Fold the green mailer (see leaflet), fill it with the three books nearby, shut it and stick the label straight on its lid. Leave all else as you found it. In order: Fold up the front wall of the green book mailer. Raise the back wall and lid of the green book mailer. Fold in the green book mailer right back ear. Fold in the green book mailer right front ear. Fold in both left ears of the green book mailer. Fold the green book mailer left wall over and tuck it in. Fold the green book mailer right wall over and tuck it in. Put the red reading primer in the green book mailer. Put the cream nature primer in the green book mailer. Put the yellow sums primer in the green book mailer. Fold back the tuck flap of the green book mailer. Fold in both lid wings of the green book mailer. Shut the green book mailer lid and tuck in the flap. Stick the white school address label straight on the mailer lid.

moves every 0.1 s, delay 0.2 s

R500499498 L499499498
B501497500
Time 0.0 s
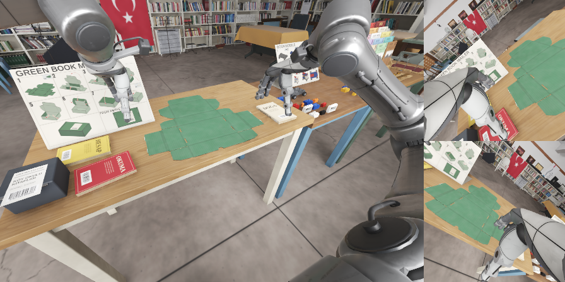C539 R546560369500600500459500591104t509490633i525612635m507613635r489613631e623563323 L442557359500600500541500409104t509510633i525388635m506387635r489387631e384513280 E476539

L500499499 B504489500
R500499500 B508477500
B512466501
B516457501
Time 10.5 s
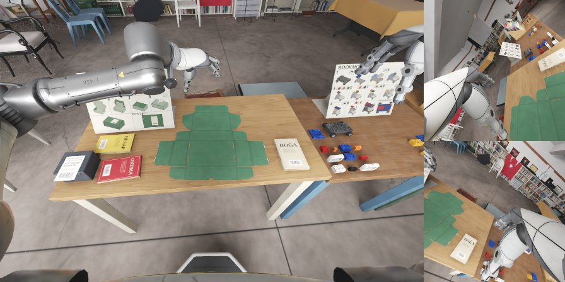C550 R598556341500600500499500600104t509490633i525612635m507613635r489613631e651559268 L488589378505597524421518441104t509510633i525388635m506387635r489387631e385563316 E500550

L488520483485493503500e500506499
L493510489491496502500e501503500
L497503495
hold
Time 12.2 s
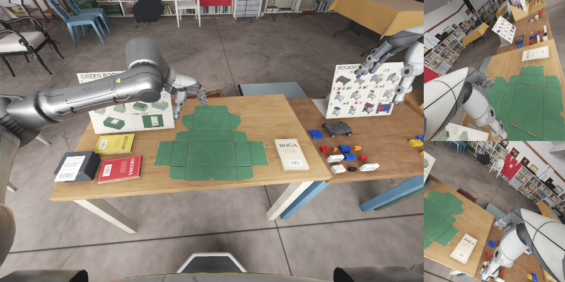C550 R598556341500600500499500600104t509490633i525612635m507613635r489613631e651559268 L482599369500600500429500430104t509510633i525388635m506387635r489387631e384566315 E500550

Ri493500499m500445454r500434456
Rm501468453r501453446
Rm501490476r502482458
Rm501497492
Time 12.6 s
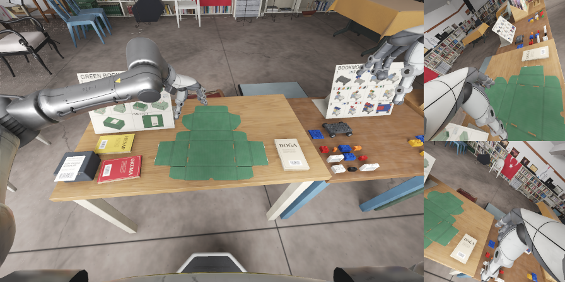C550 R598556341500600500499500600073t509490633i517609635m506549592r488545592e651559268 L482599369500600500429500430104t509510633i525388635m506387635r489387631e384566315 E500550

Rm500499496r501499493
R498500500t501503501i500501500r500501495 L499501499t500499500i500501500m500501500r500501500
R491512512501500500500t501507501i500498500e500493501 L499515501500504500500t501495501i500505501m500505500r500505500
R482525526502500500500t502510501i500495500e498498508 L500532503500509500500t501492500i500508500m500508500r500508500
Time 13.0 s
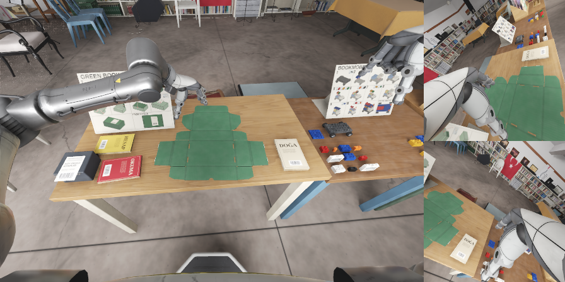C550 R598556341500600500499500600071t509490633i517608636m507547582r490542574e651559268 L482599369500600500429500430104t509510633i525388635m506387635r489387631e384566315 E500550

R478532533503500500500t502510500i500491500e491513522 L499542505500511500500t502490500i500510500m500510500r500510500
R477535535503500500500t502509500i500490500 L499544506500511499500t502490500i500510500m500511500r500511500
R477535534503501500500t502509498i500490497 L500543505500511499500t502490500i500510500m500511500r500511500
R477534532503501500500t502510494i499490493 L500542504500512500500t502490500i500510500m500511500r500511500
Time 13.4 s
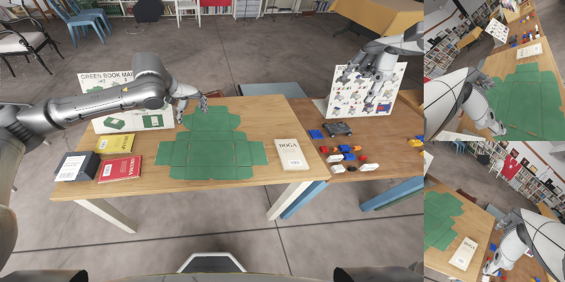C550 R592567353500600502499498600055t511502634i517600636m507547581r489544571e648562275 L482613371499600500421499439086t510500634i525398635m506397635r489397631e385573314 E500550

R474535528504500500500t502510491i499490490 L500542503501512500500t502489500i500510500m500511500r500511500
R470536523504500500500i500496495 L500541503501511500500t502489500i500510500m500511500r500511500
R466537513504500500500t501504495i500496495 L500526502500507499500t502489500i500511500m500511500r500511500
R462537504t500502501i501497500m500500499 Lt502490501i500511500m500511500r500511500
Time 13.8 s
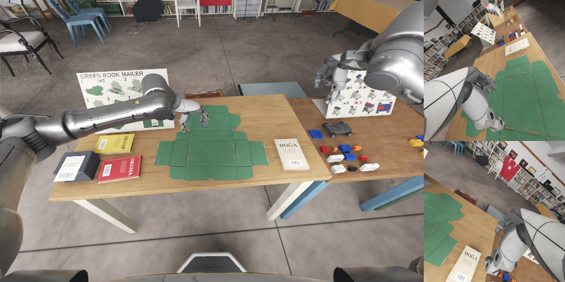C550 R582582366500600505500495600035t513514627i516586627m507547581r489544571e640574286 L482632373499600500411499454060t512487634i525411636m506411635r489411631e388581313 E500550

R460535493503500500500t500510500i501489498m500500497r500500498 L499499499501500500500t501491501i500505500m500505500r500505500
R459533485503500500500t500500499i500500499m500501500r500499500 Lt500498500i500505500m500505500r500505500
R460532482t500502500i500498499m500501500r500499500 Lt500497500i500503500m500503500
R460532483502500500500t500498497i500503498m500500501r500500501 L499499499t500495499i500504500m500502500
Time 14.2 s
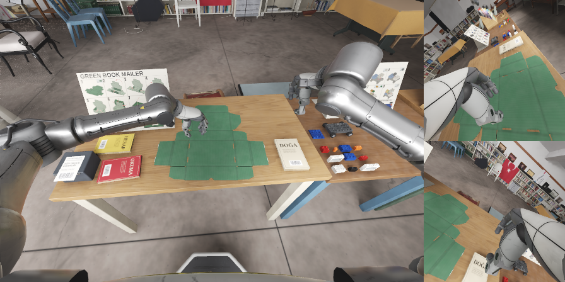C550 R566598367500600509500491600026t514521626i517579626m507547579r489544570e632587290 L483637374500600500409500458037t514475635i525422636m506422635r489422631e389582312 E500550

R460533483t500499498i500503499 Lt500499500i500501500m500501500
R460533482502500501500 Lt500499500
R460532481 Lt500501500
R460531481501499500500
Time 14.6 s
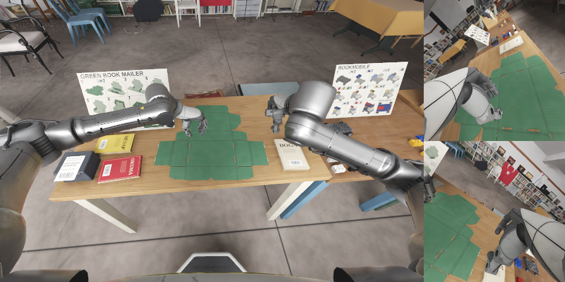C550 R550612360500599511501489599029t514519623i517582624m507547580r489543571e622601293 L483637374500600500409500458032t515473634i525425636m506425635r489424631e389582313 E500550

R461531479501499500500
R462531478501500500500
R463530476e467531493
R463529474e467529491
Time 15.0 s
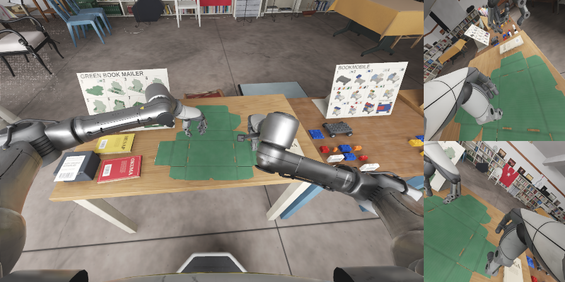C550 R533625352500599514500486599031t514518623i517584624m507547580r489543571e609614293 L483636374500600500409500458032t515473634i525425636m506425635r489424631e389582313 E500550

R463528472e470524491
R466527473e472520492
R478517482
R492506493
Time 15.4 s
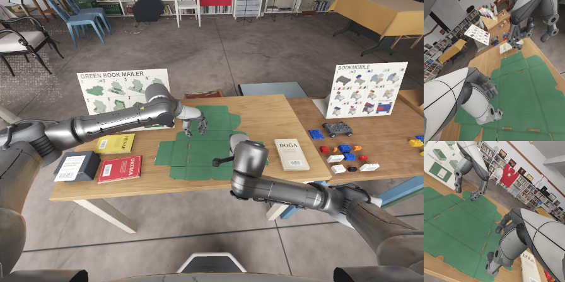C550 R517638341500599514500486599031t514518623i517584624m507547580r489543571e595625289 L483637374500600500409500458032t515473634i525425636m506425635r489424631e389582313 E500550

hold
hold
hold
hold
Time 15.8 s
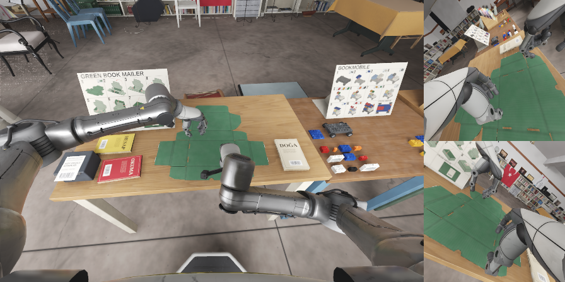C550 R513642338500599514500486599031t514518623i517584624m507547580r489543571e593626288 L483637374500600500409500458032t515473634i525425636m506425635r489424631e389582313 E500550

R500499498
R501498498 L501499499
hold
hold
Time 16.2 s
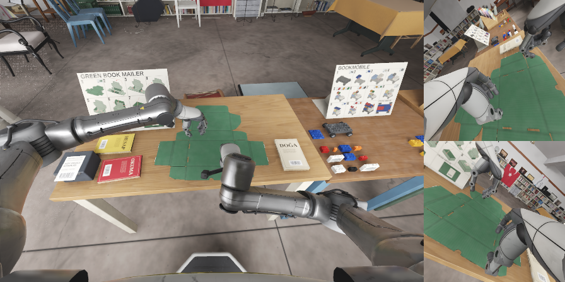C550 R513641338500599514500486599031t514518623i517584624m507547580r489543571e594626288 L483637374500600500409500458032t515473634i525425636m506425635r489424631e389582313 E500550

hold
R495520498505500500500 L511520498499506503500
R489540498510500500500e502510483 L520541498498513507500
R488549498512500500500e501511481 L525549499497516508500
R489545498512499500500e499510482 L523547499498515508500
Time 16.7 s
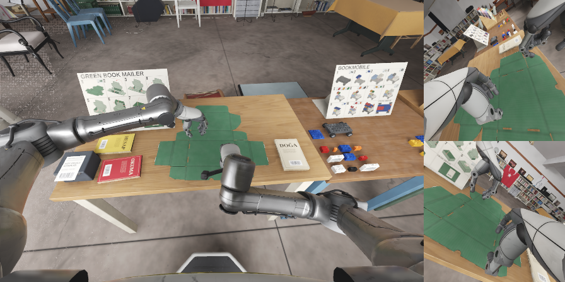C550 R512647338501598518500482598031t514518623i517584624m507547580r489543571e594628285 L486643374497600499407497464032t515473634i525425636m506425635r489424631e396584316 E500550

R492528497508499501500e499507488 L516538498499510505500
R496511497 L509529498500506503500
L503520498
L501514498
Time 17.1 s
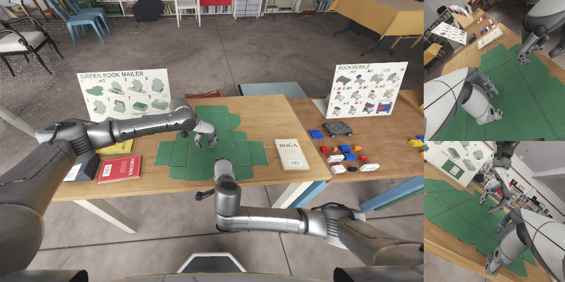C550 R507662338500595531500469595031t514518623i517584624m507547580r489543571e593632279 L493661374487599497403487482032t515473634i525425636m506425635r489424631e408589320 E500550

R500499499 L500507499
hold
hold
hold
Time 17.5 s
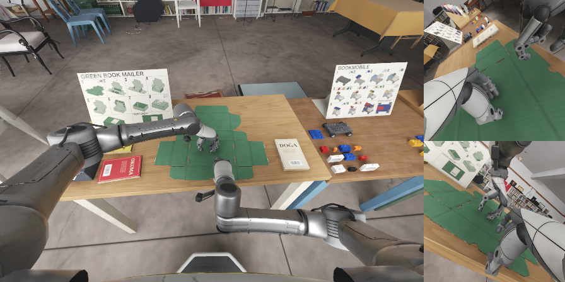C550 R508662338500595531500469595031t514518623i517584624m507547580r489543571e593632280 L494666374487599498402487483031t515473634i524427635m506426635r489424631e410591320 E500550

Li501496501
Lm500498501
R500499500 Li501495501
R499499501
Li500494502
Lm500497501
Li500494502
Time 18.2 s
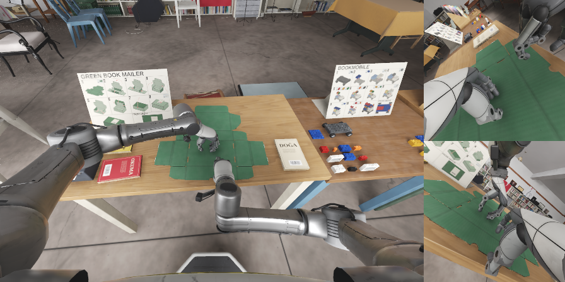C550 R507662339500595531500469595031t514518623i517584624m507547580r489543571e593631280 L494666374487599498402487483030t515473634i525427635m506426635r489424631e409591320 E500550

R500501500 L498505499i500493502
R499508502 L498510499m501498501
R499515505 L498514500
R499514506 L497515500i501491501
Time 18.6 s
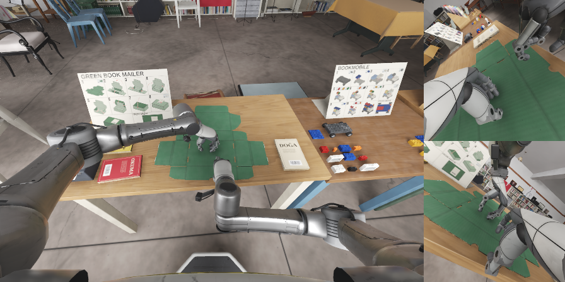C550 R507663340500595531500469595031t514518623i517584624m507547580r489543571e593632280 L494666375488599498402488483030t515473634i525428635m506425635r489424631e410592320 E500550

R500509506 Li501489502
R500504506 Li501488502m500495502
R500501506 L495513499i500487503
R500501507 L495513498i500486503m500494503
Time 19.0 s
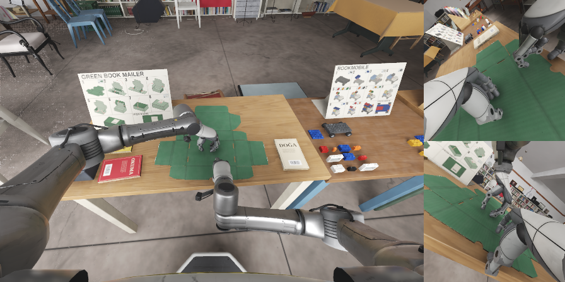C550 R507667342500595531500469595031t514518623i517584624m507547580r489543571e592632281 L495666375489599498402489483028t515473634i525430634m507427634r489424631e410592321 E500550

R500501507t500500501 L496513497i500485503m500494503
R500501508 L496513496i501484503m500494503
R500501508e500497507 Li501484503m500494503
R501502507t501506501 Li501483503
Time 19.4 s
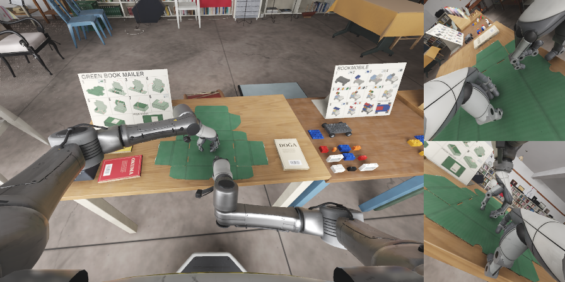C550 R507667345500595531500469595036t514513622i517584624m507547580r489543571e592632282 L495666375489599499402489483030t515473634i524429634m506426635r489424631e410592321 E500550

R501503505502500500500t501509501 L497514496m501494503
R501501502508500500500t502511501 Li502482503
R501500500514500500500t502513501
R501499499517500500500t502514500 Li502482503
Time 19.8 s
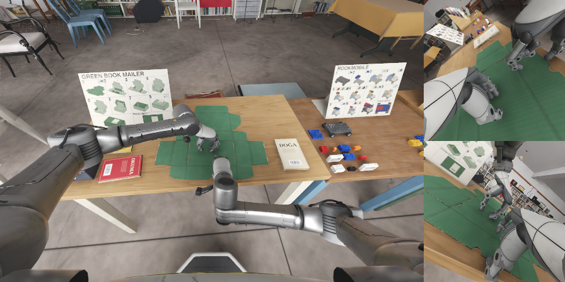C550 R507666345500594534500466594039t513510623i517584624m507547580r489543571e592631283 L494666375489599499402489483031t515473634i524428635m506425635r489424631e410592321 E500550

R501499500518500500500t503515500 Li502481503
R501498500518500500500t503516499e501501496
R501498501516500500500t503517499
R501497503513500500500t503518499 Li502480502
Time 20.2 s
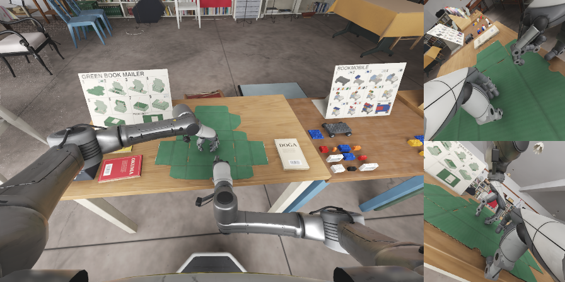C550 R507664344500584554500446584037t513512624i517584624m507547580r489543571e593633279 L494665376489599499402489483031t515473634i524427635m506424636r489424631e409592321 E500550

R501496505511500500500t503519498 L498515495m501496502
R501494506509500500500t504521498 Li503480502
R501492507507500500500t504521497 Li503480502
R501492509506500500500 L499515494m501497502
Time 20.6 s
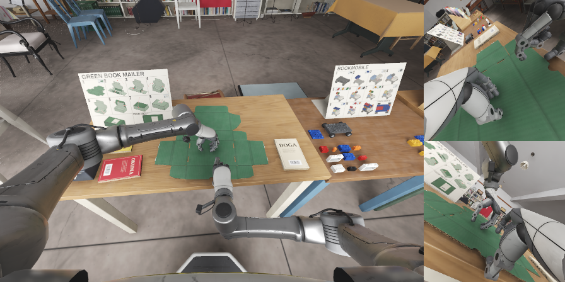C550 R507662344500576565500435576038t513511624i517584624m507547580r489543571e593633278 L494665375489599499402489482032t515473634i524426635m506424636r489424631e409592321 E500550

R500493510505500500500t504520496 Li504480502
R500493511 L499515493
R500492512t504520497 Li504479501m501498501
R500492513t503519498 Li505479501
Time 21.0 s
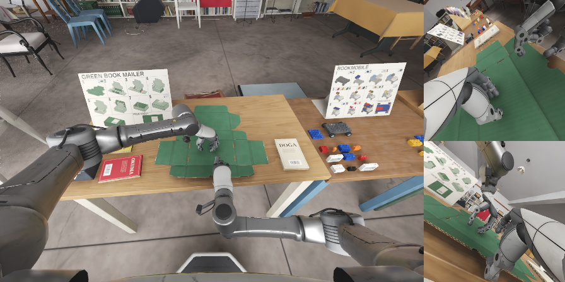C550 R507659344501574567500433574038t513511622i517584624m507547580r489543571e593633279 L494665376489599499402489482032t515473634i524426636m507424636r489424631e409592321 E500550

R500493514501500501500t503518499e500495511 Lm500498501
R500494516499500501500t503517500 Li505481502
R500494517498501500500t503516501 Lm500499501
R500495518497501500500 Li505483502
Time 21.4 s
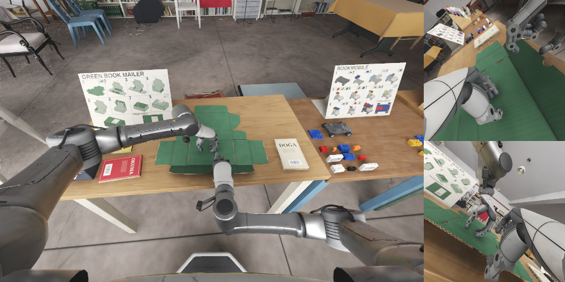C550 R507655347500576565499435576036t514513620i517584624m507547580r489543571e594631282 L494665375489599499402489482033t515473634i525423635m507424636r489424631e409592321 E500550

R499497518497501501500t502513502
R499500515498501501500
R499501508500501500500 Li504484502
R500497494497500500500
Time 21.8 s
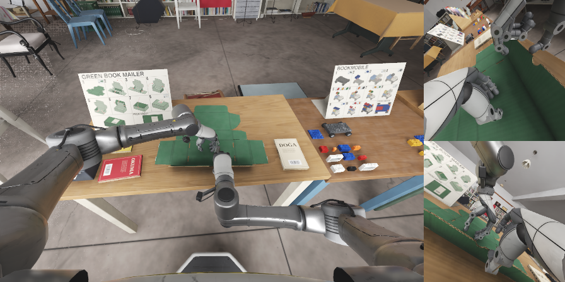C550 R507653351500580560500440580026t515523622i517584624m507547580r489543571e593630284 L494665375489599499402489482033t515473634i525424635m507425636r489424631e409592320 E500550

R501496484493500500500t501503501 L498514496i503484502
R501504484492500500500t500502500 L498514497
R500514487492501500500t500501500e499503494 L499513498i503485502
R501519489492501500500t499494500e500503495
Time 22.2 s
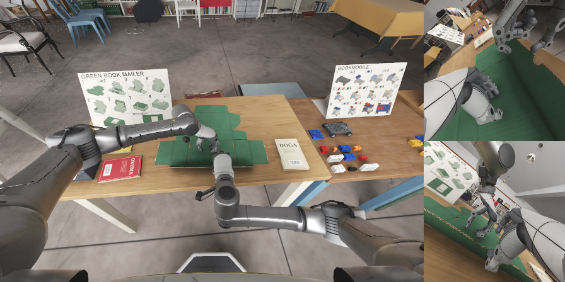C550 R507654346500584554500446584023t516526623i517584624m507547580r489543571e593631281 L494665375489599499402489482033t515473634i526424635m507425636r489424631e409592320 E500550

R501518490493500500500t499493500e501503494 Li502485502m499498500
R501512494t499494500 L498513497
R500504498
hold
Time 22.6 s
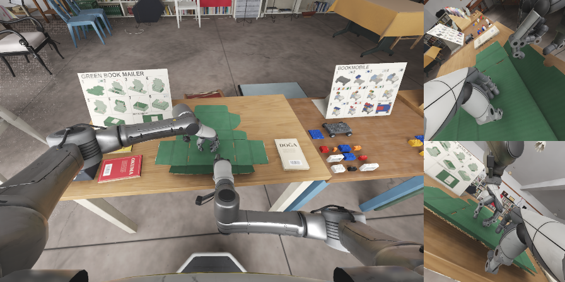C550 R507661342500589546500454589030t515519623i517584624m507547580r489543571e593632279 L494665375489599498402489483033t515473634i526424635m506425635r489424631e409592320 E500550

Rt500499500 Li501485502
hold
hold
R501501500 Lm501500500
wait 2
Li501486502
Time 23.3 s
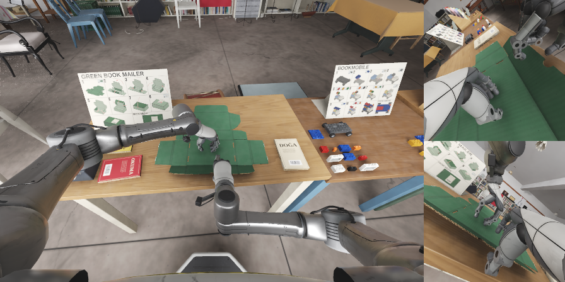C550 R507661342500589546500454589031t514518623i517584624m507547580r489543571e593632279 L494665375489599498402489483033t515473634i525425635m506424635r489424631e409592320 E500550

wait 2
R501502508498500500500
R502504516498499500500 Lm500501500
R502503519
R501499519e501493511
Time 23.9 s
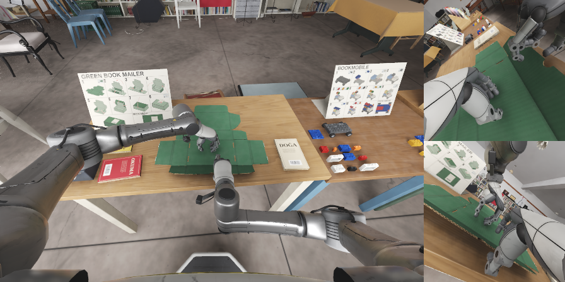C550 R508662345500590544500456590031t514518623i517584624m507547580r489543571e594632280 L494665375489599498402489483032t515473634i525425635m507425635r489424631e409592320 E500550

R502490517502500500500e502492512 Li501486503
R504483515504500500500e504493510
R507481517505500500500e506492510 Li500486503
R510484520504500500500t501503500
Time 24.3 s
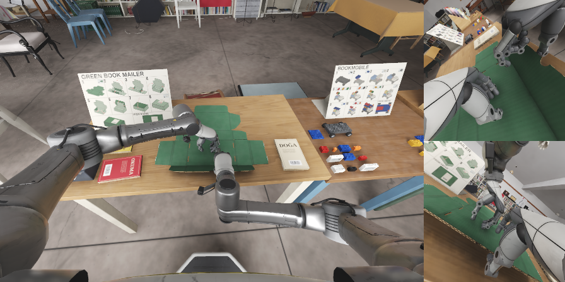C550 R509658353500588548499452588034t514515623i517584624m507547580r489543571e594629285 L495665375489599498402489483032t515473634i525426636m507425635r489424631e410592320 E500550

R511489523t501505500
R511493525500500500500t501507500 Li501486501
R511498527497500500500t501508500e506488514
R510503528494500500500e504487515
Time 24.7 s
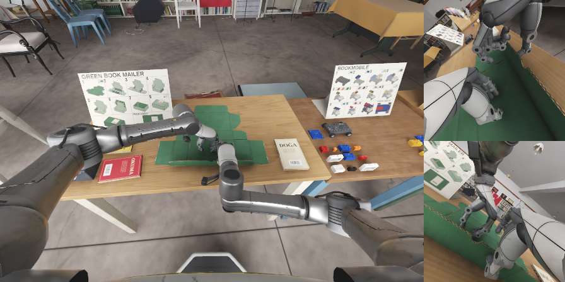C550 R512654361500587549499451587035t514514623i517584624m507547580r489543571e597626288 L495665375489599498402489483032t515473634i524426636m507425635r489424631e409592321 E500550

R506509528491500500500t502508499e500489516
R502511522491500500500
R499501498500499500500t501507499
R497489473509499501500t501506499 Li502485502
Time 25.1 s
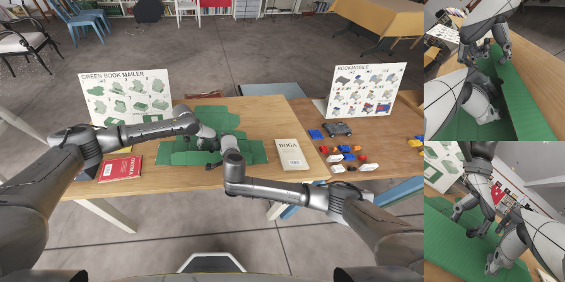C550 R514657371500592539500461592032t514517623i517584624m507547580r489543571e596621295 L495665375489599498402489483032t515473634i525426635m507425635r489424631e409592320 E500550

R498485465504500504500e508508483
R501486471494500507500e510501490
R505487482487499508500t500500501e514494496
R509486490484499509500t500499501e516490500
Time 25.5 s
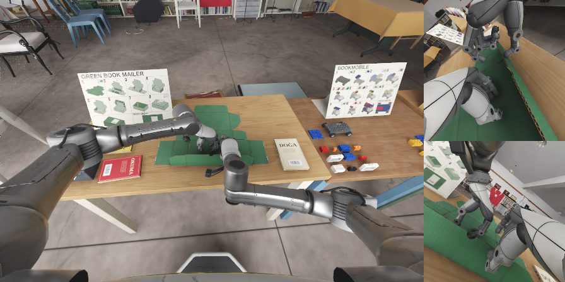C550 R514651359495591541501459591027t515522622i517584624m507547580r489543571e600623289 L494665375489599498402489483032t515473634i525425635m507425635r489424631e409592320 E500550

R515483499484500511500t500498501e520485503
R519480508485500512500t500497500
R522478515486500513500t500497500
R524477519486501514500t500497500 Li501485502
